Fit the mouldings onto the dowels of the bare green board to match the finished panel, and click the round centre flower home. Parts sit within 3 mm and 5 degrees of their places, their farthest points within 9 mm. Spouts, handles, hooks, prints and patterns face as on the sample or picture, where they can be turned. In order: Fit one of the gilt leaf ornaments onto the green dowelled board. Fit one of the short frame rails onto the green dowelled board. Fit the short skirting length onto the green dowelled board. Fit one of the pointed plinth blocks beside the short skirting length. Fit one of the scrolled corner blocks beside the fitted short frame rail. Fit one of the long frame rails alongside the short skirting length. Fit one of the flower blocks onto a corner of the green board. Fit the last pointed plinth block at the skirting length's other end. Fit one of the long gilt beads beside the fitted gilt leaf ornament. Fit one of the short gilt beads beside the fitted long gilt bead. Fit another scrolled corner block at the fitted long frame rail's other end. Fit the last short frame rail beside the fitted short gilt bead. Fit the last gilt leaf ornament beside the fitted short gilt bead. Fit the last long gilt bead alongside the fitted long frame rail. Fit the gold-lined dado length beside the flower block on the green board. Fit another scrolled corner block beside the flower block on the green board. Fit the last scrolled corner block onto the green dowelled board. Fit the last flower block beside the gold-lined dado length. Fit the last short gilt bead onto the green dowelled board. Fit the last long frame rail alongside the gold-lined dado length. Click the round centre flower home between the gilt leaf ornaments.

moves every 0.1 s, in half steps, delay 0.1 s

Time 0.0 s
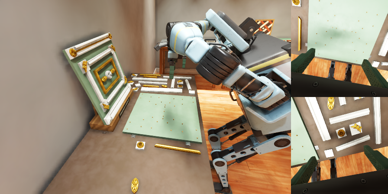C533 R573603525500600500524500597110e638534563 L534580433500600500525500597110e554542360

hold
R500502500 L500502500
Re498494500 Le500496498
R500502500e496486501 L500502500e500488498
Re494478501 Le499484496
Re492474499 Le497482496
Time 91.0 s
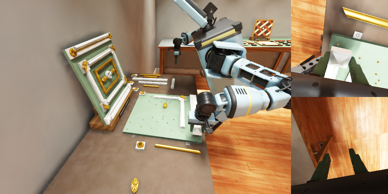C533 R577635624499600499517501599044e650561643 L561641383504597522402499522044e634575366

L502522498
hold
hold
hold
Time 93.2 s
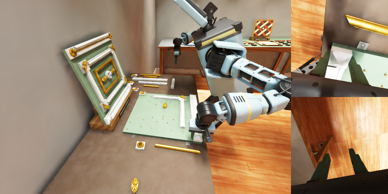C533 R577635624499600499517501599044e650560643 L562650382505597524402500522044e633576365

L500508500500500500500
L500502500500500500519
L500500500
hold
hold
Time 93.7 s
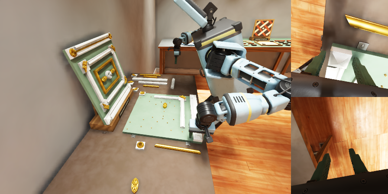C533 R577635624499600500517501599044e650561643 L561650381505597524402499522063e633576365

L500498500
L500490500
L500480500
L500470500e508496503
L498464500500498500471e506500503
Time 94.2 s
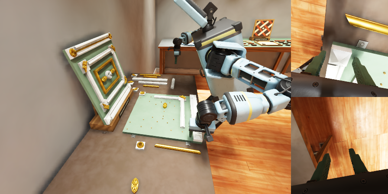C533 R577635624499600500517501599044e650561643 L561648382505597524402499522063e634575365

L492464497498490500500e504498501
L487468494498480500500e498498500
L479478491496468501500e496500499
L468486488494456499500e487502494
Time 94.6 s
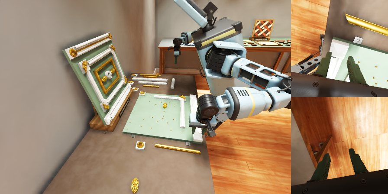C533 R577635624499600500517501599044e650560643 L560640381503597523401500515034e635575366

L460490485492446499500e479500491
L455492482490438499500e479502491
L455496480490432497500e470500488
L455498480490432497500e464502487
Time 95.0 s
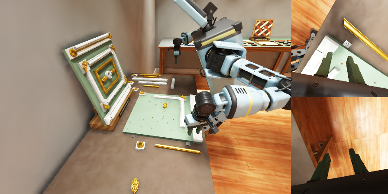C533 R577635624499600499517501599044e650561643 L552638378496598517403500476034e631575364

L455502478489432495500e462500485
L457504480491432493500e451496484
L457500480493434493500e450494485
L459504481493434493500e448498487
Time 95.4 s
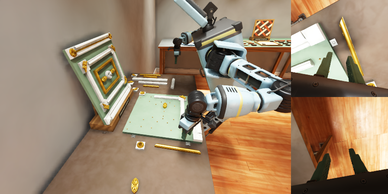C533 R577635624499600500517501599044e650560643 L543637374493599508423500436034e622575361

L464512485495440493500e448496489
L470522486495450493500e454500490
L478532489497462494500e465500495
L485538494498474498500
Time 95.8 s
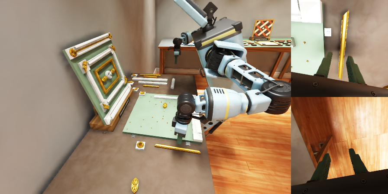C533 R577634624499600500517501599044e650560643 L534640369498600501464501407034e611574358

L494542497500488498500
L498540498500496500500
L500526500
hold
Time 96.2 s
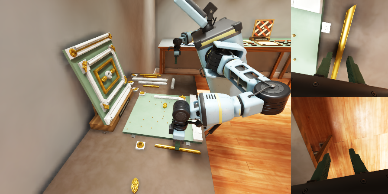C533 R577635624499600500517501599044e650561643 L532649368500600501476501403034e606574358

L500500500
hold
hold
L500504500
L500510500
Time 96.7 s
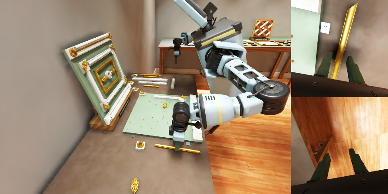C533 R577635624499600500517501599044e650561643 L532650368500600501476501403034e606574357

L500512500
L500512500
L500512500
L500512500
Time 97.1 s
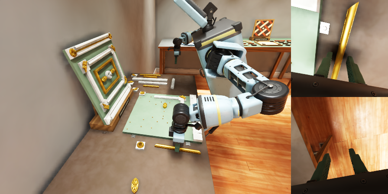C533 R577635624499600500517501599044e650561643 L532652369500600501476501403034e605573357

L500510500
L500510500
hold
L500502500
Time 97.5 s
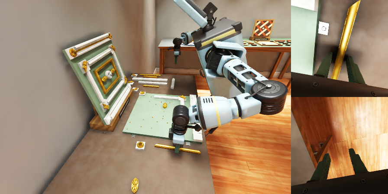C533 R577635624499600500517501599044e650561643 L532655369500600501476501403034e604573357

hold
hold
L500500500500502500474
hold
hold
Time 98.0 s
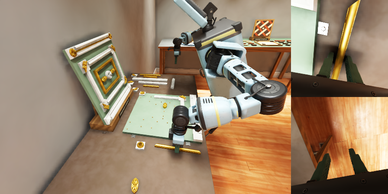C533 R577635624499600500517501599044e650561643 L532655368500600501475501403022e604573357

hold
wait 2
L500494500e506506499
L500480500500498500500e510506503
L500462502e514504500
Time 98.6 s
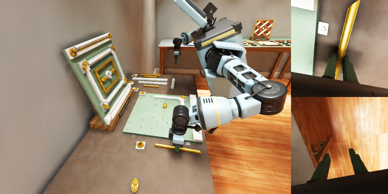C533 R577635624499600500517501599044e650561643 L532654368500600501475501403015e605574357

L500450502
L497448508500506500500
L493450523500514500500
L486460544500526500500
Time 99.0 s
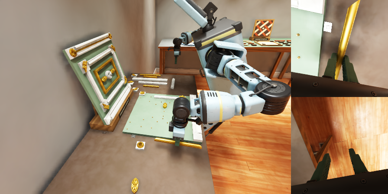C533 R577635624499600500517501599044e650560643 L532643370499600501473500404015e607574358

L478470565500538500500e465498497
L473478586500550498500e447498497
L467484603500560500500e429492499
L464488612500566500500e416488503
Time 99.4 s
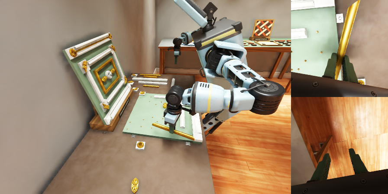C533 R577635624499600500517501599044e650561643 L528638383500600500449500414015e600573357

L465494614500568500500
L465498614502568500500
L465502614502566500500
L463502614502566500500
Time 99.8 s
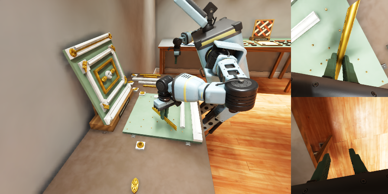C533 R577635624499600500517501599044e650560643 L519636410500600500410500455015e580569359

L465506614500566500500
L468510607500562500500e392484555
L470516593500556500500
L475520572502544502500
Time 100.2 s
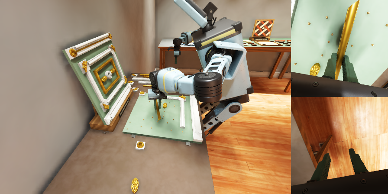C533 R577635624499600500517501599044e650561643 L513638432501600500400501497015e555566369

L485526552502530500500
L490526532500518500500
L496526513500508500500
L500520502
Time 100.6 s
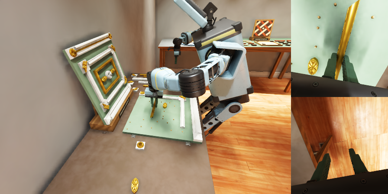C533 R577635624499600500517501599044e650561643 L509643444501600500403501523015e543567378

L502510498
hold
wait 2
L498502500
L498506500500500502500
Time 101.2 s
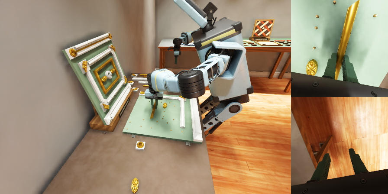C533 R577635624499600500517501599044e650561643 L509646444501600501403500523015e543568378

L498510500
L498512500
L498512500502498500500
L500510500
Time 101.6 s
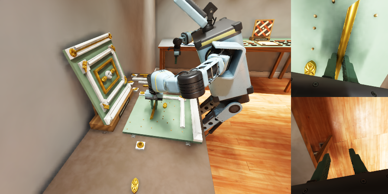C533 R577635624499600500517501599044e650561643 L509647444500600501403500523015e542568378

L502510498500500500500
L500510500
L500508500
L500508500
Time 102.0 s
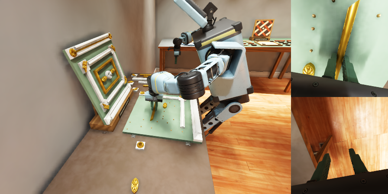C533 R577635624499600500517501599044e650561643 L509650444500600501403500522015e542569378

L500510500
L500514500
L500516500
hold
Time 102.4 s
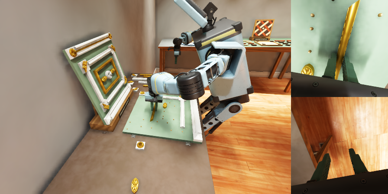C533 R577635624499600500517501599044e650561643 L509651444500600501403499522016e542570379

L500514500
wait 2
L500506500
L500502500500500500519
L500500500
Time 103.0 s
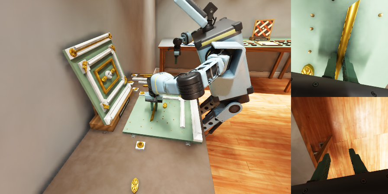C533 R577635624499600499517501599044e650561643 L509651444500600501403500522016e542570379

hold
hold
L500498500
L500490500
L500478500
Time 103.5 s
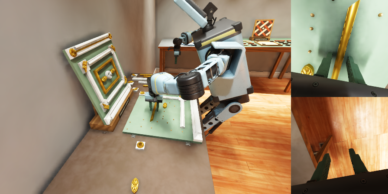C533 R577635624499600500517501599044e650561643 L509651444500600501403500522034e542570379

L500466500
L500460502
L498460516500492500500e491480509
L499464534500482500500
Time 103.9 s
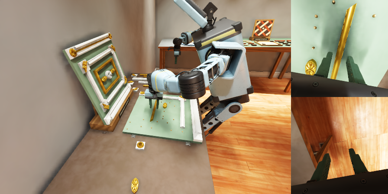C533 R577635624499600500517501599044e650561643 L509644444500600501403499523034e543568378

L498472559500472500500
L500480579500462500500
L499484599500452500500
L497486613500446500500e433490590
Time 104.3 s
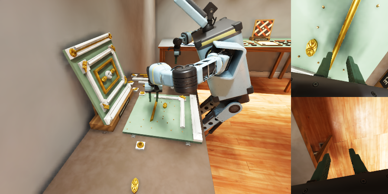C533 R577635624499600500517501599044e650561643 L508638456500600501400499502034e536565385

L498492619500442500500e435490603
L498494619500440500500
L500496619500440500500
L499500617502442500500
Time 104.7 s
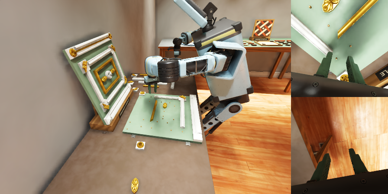C533 R577635624499600500517501599044e650561643 L508636481500600500408500461034e522564407

L499504617502442500500e472506611
L498504619502442500500e481504614
L498506619500442500500
L497510615500442500500
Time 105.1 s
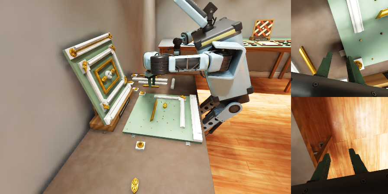C533 R577635624499600500517501599044e650561643 L508636507500600500433501425034e515565432

L498518603500448502500
L498524589502456502500
L499536567502468502500
L498542545502478502500
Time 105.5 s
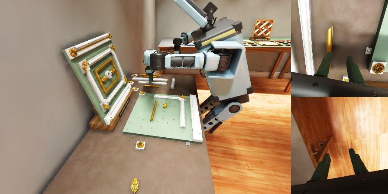C533 R577635624499600500517501599044e650560643 L507640530501600500467500406034e516569455

L499544520500488500500
L499540504
L500528498
hold
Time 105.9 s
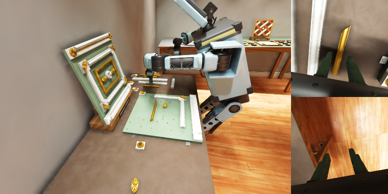C533 R577635624499600500517501599044e650560643 L507649536501600500477500403034e518575462

L500500500
hold
L500500500
L500504500
L500510500502500500500
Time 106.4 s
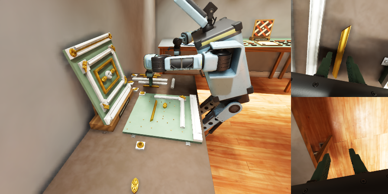C533 R577635624499600500517501599044e650560643 L507650536500600500477500403034e518576462

L500512500
L498512500
L498510500
L500510500
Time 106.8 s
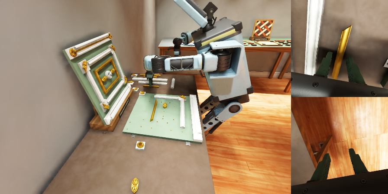C533 R577635624499600500517501599044e650560643 L507653536501600501477501403034e518577462

L500512500
L500512500
L500508500
hold
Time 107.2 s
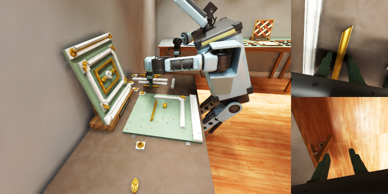C533 R577635624499600500517501599044e650560643 L507655536501600501477501403034e518579462

hold
L500500500500500500473
hold
hold
hold
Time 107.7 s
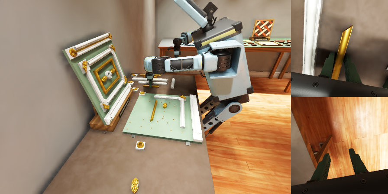C533 R577635624499600500517501599044e650560643 L507655536501600501477501403017e518579462

L500498500
L500486500
L500472500
L500458500
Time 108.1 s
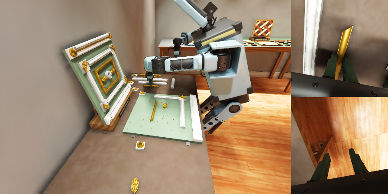C533 R577635624499600500517501599044e650560643 L507654536501600501477501403015e518578462

L500448498
L502446486
L504452467e489462463
L504464441
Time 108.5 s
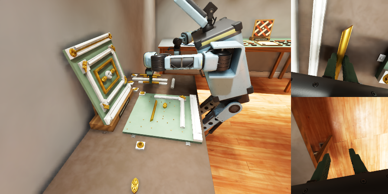C533 R577635624499600499517501599044e650560643 L507644535500600501477501403015e517572459

L507472418
L511480398
L511484384
L512488377
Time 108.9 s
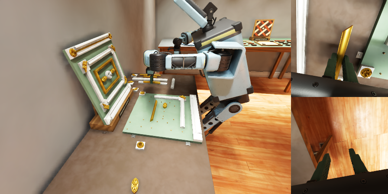C533 R577635624499600499517501599044e650561643 L509637518500600501477501403015e515566442

L512492375
L511496373e529486381
L512498375
L512498377
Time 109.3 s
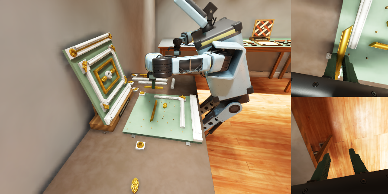C533 R577635624499600499517501599044e650561643 L511635491500600502477502403015e519564415

L512500377
L512502375498500500500
L512504375e579500397
L512506375e590502401
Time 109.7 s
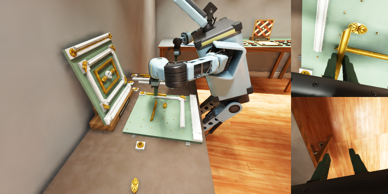C533 R577635624499600499517501599044e650561643 L514635468500600502477502403015e531564390

L512506377e597510410
L512508377e602512420
L512510379
L510514392
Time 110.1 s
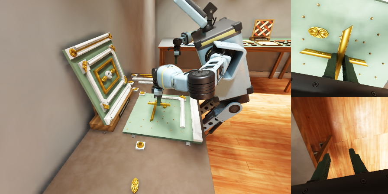C533 R577635624499600499517501599044e650561643 L517636437500600501477501403015e553566370

L510520406
L507524428
L504526451
L501528474
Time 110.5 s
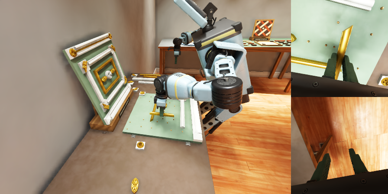C533 R577635624499600500517501599044e650561643 L519640417500600501477501403015e571569362

L501526492
L500518500
hold
L500500500
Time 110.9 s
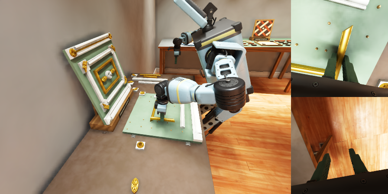C533 R577635624499600500517501599044e650561643 L519645414500600501477501403015e572570361

hold
hold
L500504500
L500508500500498500500
L500512500
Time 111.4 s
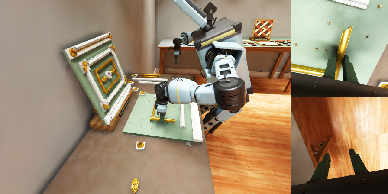C533 R577635624499600500517501599044e650561643 L519646414500600501477501403015e572570361

L500512502
L500510502
L501508504
L501506504
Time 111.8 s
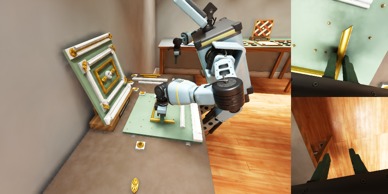C533 R577635624499600500517501599044e650561643 L519649414500600501478501402015e571570361

L500506502
L500508502
L500510500
L500510500
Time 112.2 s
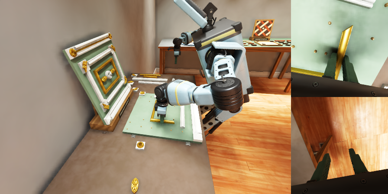C533 R577635624499600500517501599044e650561643 L519650415500600501478501403015e570570362

L500514500502500500500
L500518500
L502518500
hold
